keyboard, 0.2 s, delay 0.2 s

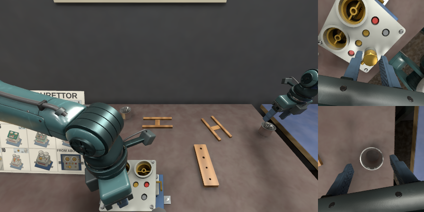R 499 412 465, -4 98 22, 98 0 18, 72. L -89 361 146, 0 100 0, 42 -1 -91, 34. Base. Head 0 37. Camera 517, 0 60 80, 100 0 0

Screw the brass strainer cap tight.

L> s1 q26
